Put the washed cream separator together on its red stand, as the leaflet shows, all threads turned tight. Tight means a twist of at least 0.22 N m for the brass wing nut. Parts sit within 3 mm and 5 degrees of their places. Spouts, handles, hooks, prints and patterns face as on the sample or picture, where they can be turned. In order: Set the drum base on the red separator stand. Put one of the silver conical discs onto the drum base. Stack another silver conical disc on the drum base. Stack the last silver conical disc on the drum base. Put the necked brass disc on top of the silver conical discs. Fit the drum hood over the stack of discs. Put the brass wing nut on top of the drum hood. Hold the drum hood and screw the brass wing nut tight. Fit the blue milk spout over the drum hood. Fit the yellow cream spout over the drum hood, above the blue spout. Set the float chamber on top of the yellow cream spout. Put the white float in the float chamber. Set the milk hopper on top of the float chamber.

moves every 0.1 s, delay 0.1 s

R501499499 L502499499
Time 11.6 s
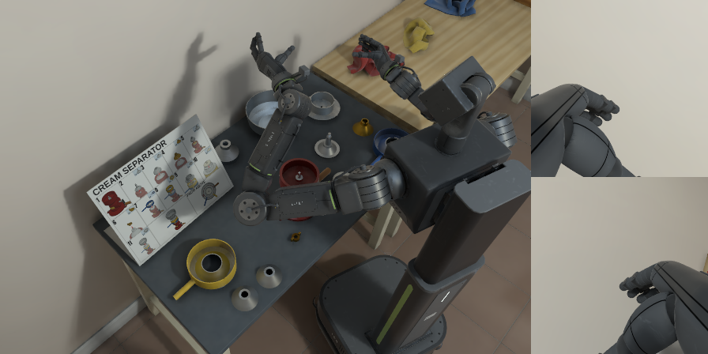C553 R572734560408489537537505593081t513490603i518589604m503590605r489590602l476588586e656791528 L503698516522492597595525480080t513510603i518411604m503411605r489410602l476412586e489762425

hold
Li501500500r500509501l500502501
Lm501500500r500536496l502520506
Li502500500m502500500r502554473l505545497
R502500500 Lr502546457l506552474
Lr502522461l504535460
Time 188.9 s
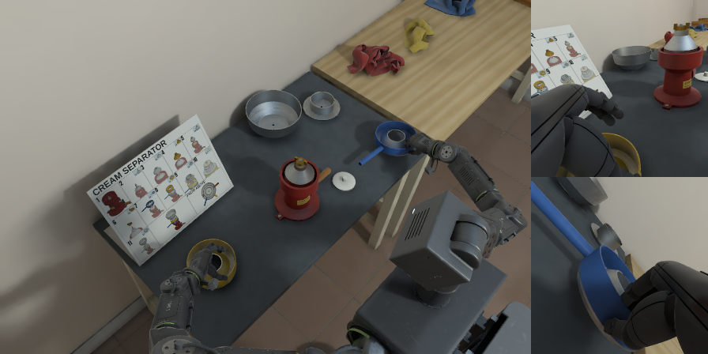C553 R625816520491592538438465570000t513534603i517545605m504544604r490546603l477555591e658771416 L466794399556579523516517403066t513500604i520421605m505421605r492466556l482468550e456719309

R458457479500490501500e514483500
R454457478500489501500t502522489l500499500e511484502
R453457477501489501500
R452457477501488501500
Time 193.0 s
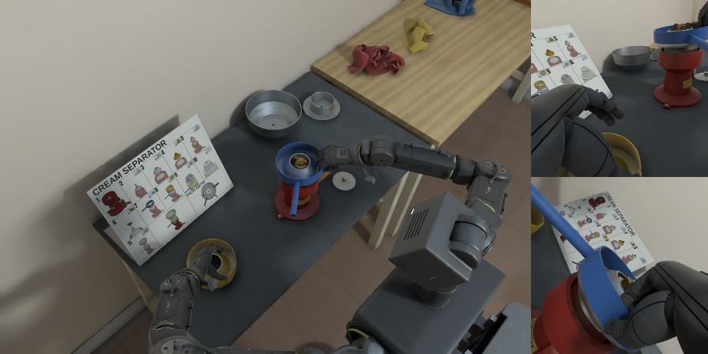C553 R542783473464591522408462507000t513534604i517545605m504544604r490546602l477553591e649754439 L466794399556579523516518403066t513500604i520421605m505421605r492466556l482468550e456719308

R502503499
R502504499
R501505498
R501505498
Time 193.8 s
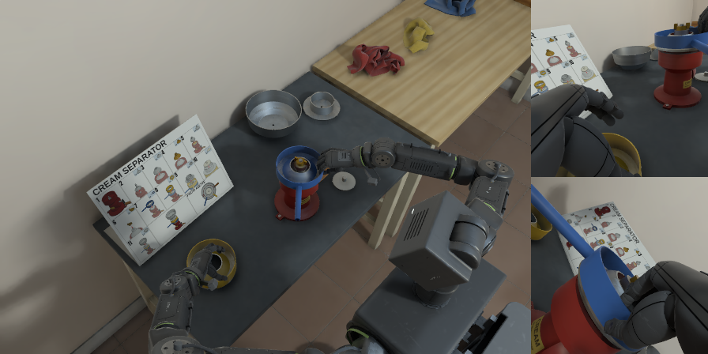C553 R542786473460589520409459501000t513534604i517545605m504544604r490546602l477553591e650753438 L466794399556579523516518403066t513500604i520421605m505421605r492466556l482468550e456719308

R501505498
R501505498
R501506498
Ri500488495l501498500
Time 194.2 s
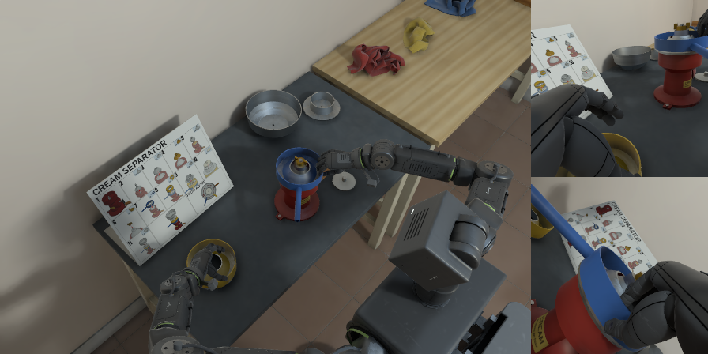C553 R542789473460589520409459501000t513534604i517545605m504544604r490546602l477553591e650754438 L466794399556579523516518403066t513500604i520421605m505421605r492466556l482468550e456719308

R500502499
hold
hold
hold
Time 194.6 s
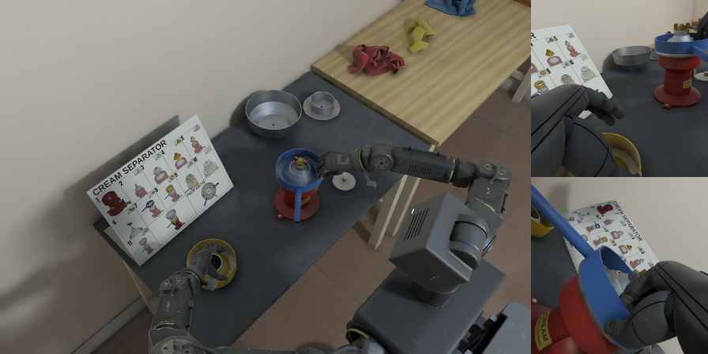C553 R542790473460589520409459501000t513534604i518545605m504544604r490546602l478552592e650755438 L466794399556579523516518403066t513500604i520421605m505421605r492466556l482468550e456719308

hold
hold
R500499498
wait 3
R500500499500500500500t500511496i500494498m500498499r500498499l500499500 L497500491500498500500t500499500i500501500m500501500
Rt499500500i500499500m500500501r500501500l500501500 L493500482500496500500e500504479
Rt500499500i500501500m500501500 L486500468500493500500e501508462
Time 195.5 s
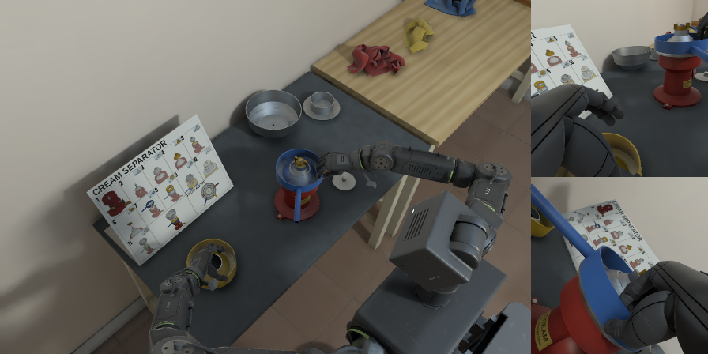C553 R542790473460589520409459501000t513534604i518545605m504544604r490546602l478552592e650755438 L466794398556579524516517403066t513500604i520422605m505421605r492466556l482468550e456719308

Rt500499500i500502500m500502500r500502500l500502500 L481500457500490500500e504510448
Rt500499499i500502499m500503499r500502500l500503500 L476500448500488500500e508512440
R500498498t500498500i500503500m500503500r500503500l500503500 L474500442500486500500e513513435
R500490498t499491500i500509500m500509501r500509500l500508500 L473501439500486500500e518513434
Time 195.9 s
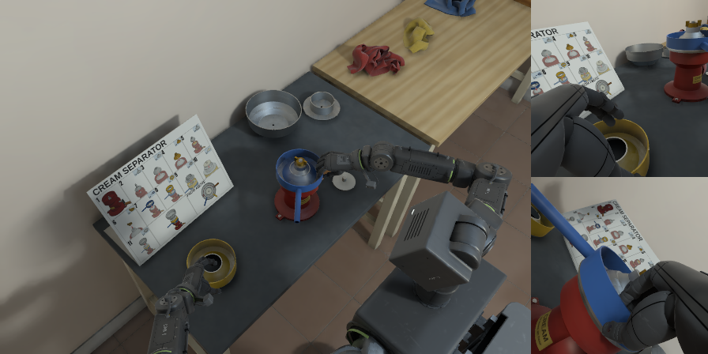C553 R542790472460590520409459501003t513531604i518547605m504546604r490548602l478555592e649755438 L459794384553579530527518405064t513499604i519422605m505422605r492466556l482468550e458723288

R500480499t499484500i500514501m500514501r500509500l500512500 L472501438500485500500e524514437
R500469498m500514501r500513500l499511500 L472501438500485501500e528514441
R497462497500501500500t500492500i500508500l499505500 L473501438500485500500e530513447
R492461492500502500500l499500500 L474500442500487500500e528508455
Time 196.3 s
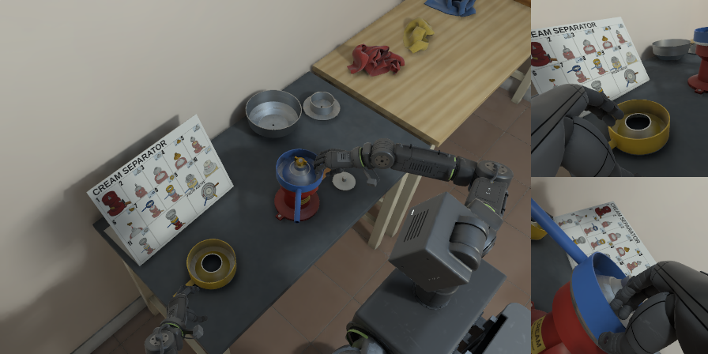C553 R542785472460589520409459501028t512518604i518559606m504558605r490558602l478565592e650754438 L451795368548579538541518411064t513499604i519422605m505422605r492466556l482468550e464726272

R484466487500503499500l500498500 L477500447499488500500
R473473479499505499500 L481500459499491500500
R463478472499506499500 L487500470499493500500
R454482465499508500500 L492500483
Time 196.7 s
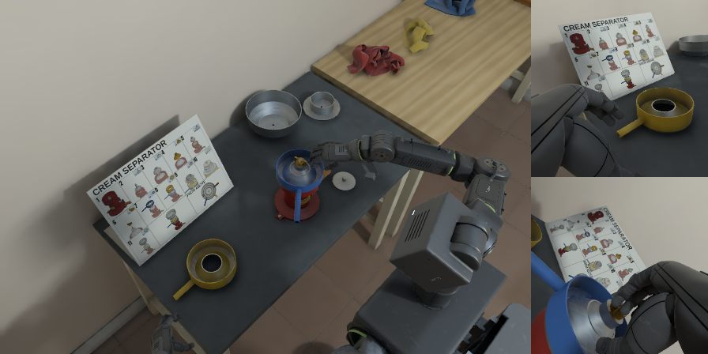C553 R537774469462590521408460504034t512516604i518562605m504562606r490563602l477565592e646754441 L443795350542580544553517417064t513499604i519422605m505422605r492466556l482468550e473729259

R448486459500509500500
R445490455500509500500
R445495453500509500500
R446501451500509500500
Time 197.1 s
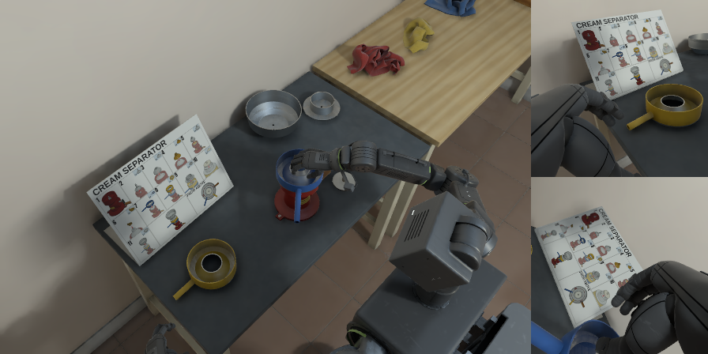C553 R521770457465591524409461513034t512516604i518563605m504562606r490563602l477565592e628766442 L441795346540580545556517419064t513499604i519422605m505422605r492466556l482468550e475729256

R447508450500509499500
R449516450500509499500
R452523451500509499500
R455529452500509500500 L502499500
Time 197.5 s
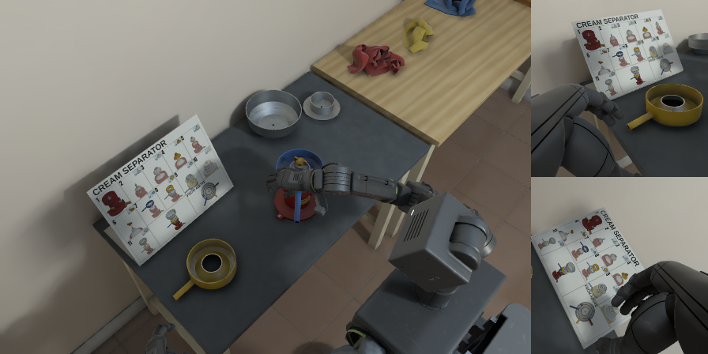C553 R504772442468591527410462522034t512516604i518563605m504562606r490563602l477565592e604776437 L441795346540580545556517419064t513499604i519422605m505422605r492466556l482468550e475729256

R458535453500509500500
R461540454500509500500
R463543455500509499500
R464545456500509499500
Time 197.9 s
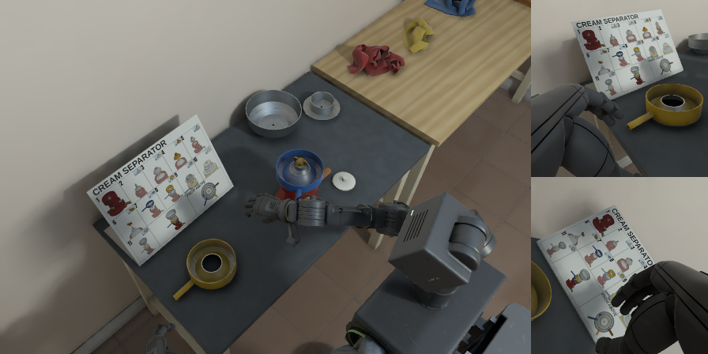C553 R487784425473591530413463533034t512516604i518563605m504562606r490563602l477565592e584786422 L441795346540580545556517419064t513499604i519422605m505422605r492466556l482468550e475729256

R465545457500509499500
R467544459500508500500e470506459
R470543462500507500500e471500469
R477542470500506500500e475494483
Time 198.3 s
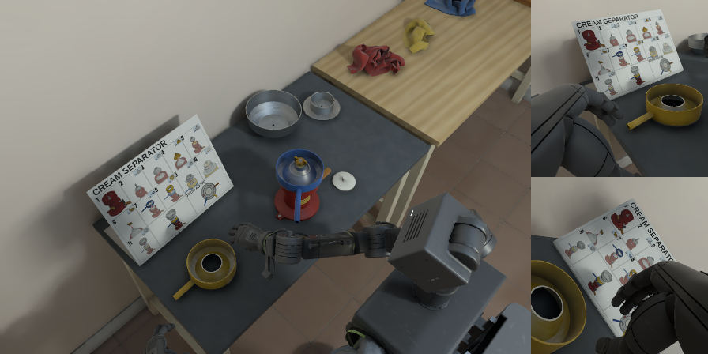C553 R477797413477592532416464541034t512516604i518563605m504562606r490563602l477565592e576788411 L441795346540580545556517419064t513499604i519422605m505422605r492466556l482468550e475729256

R484541479499505500500e479491495
R492536489499504500500e486490503
R497529496e492494503
R500518499
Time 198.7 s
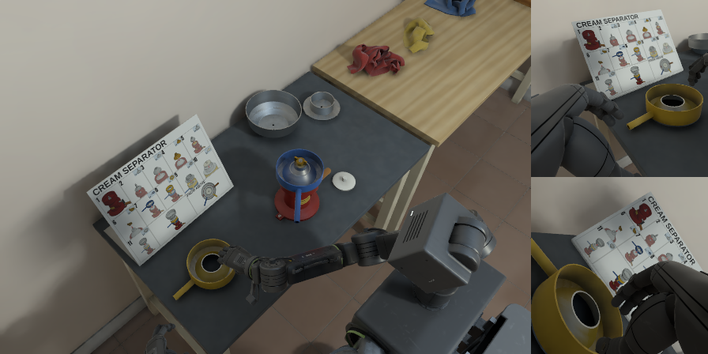C553 R470810404479592533419465546034t512516604i518563605m504562606r490563602l477565592e570786407 L441795346541580545556517419064t513499604i519422605m505422605r492466556l482468550e475729256

R501509500
hold
hold
hold
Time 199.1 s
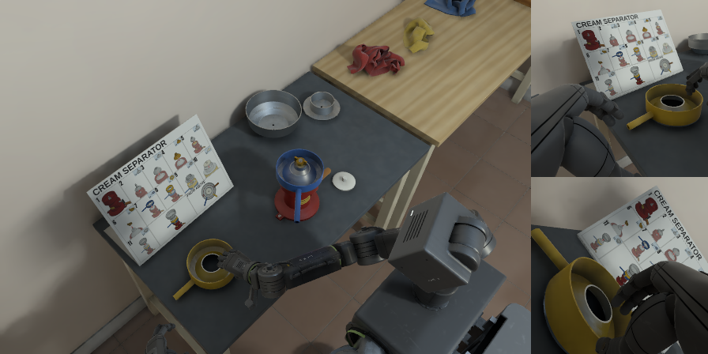C553 R470815404479592533419465547034t512516604i518563605m504562606r490563602l477565592e569786407 L441795346541580545556517419064t513499604i519422605m505422605r492466556l482468550e475729256

hold
hold
R502499501 L502499501
R503499502 L503499501
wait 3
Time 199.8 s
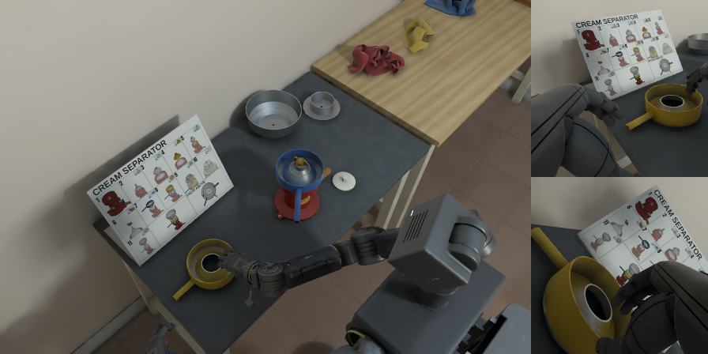C553 R470815404479592533419465547034t512516604i518563605m504562606r490563602l477565592e569786408 L441795346541580545556517419064t513499604i519422605m505422605r492466556l482468550e475729256

hold
R501506500
R501514500
R501522500
R501525500500501500500e497499498
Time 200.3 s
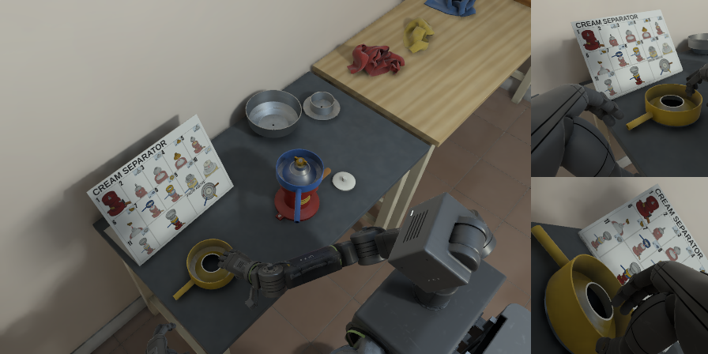C553 R470817405479592533419465547034t512516604i518563605m504562606r490563602l477565592e570786407 L441795346541580545556517419064t513499604i519422605m505422605r492466556l482468550e475729256

R501526500e495496502
R501523500e494495502
R501519500e495496501
R502514500e496497501
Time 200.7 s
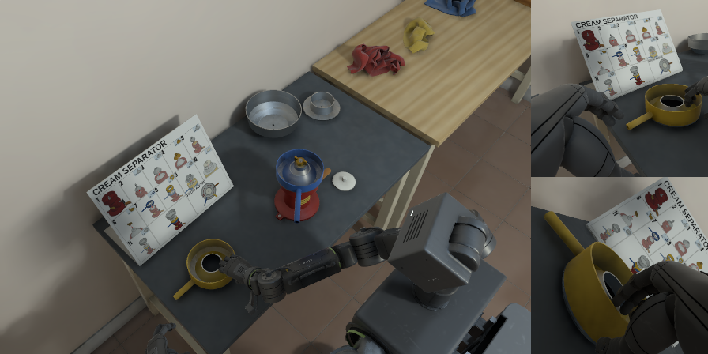C553 R470825405480592534419465548034t512516604i518563605m504562606r490563602l477565592e569786407 L441795346541580545556517419064t513499604i519422605m505422605r492466556l482468550e475729256

R502509500
hold
hold
hold
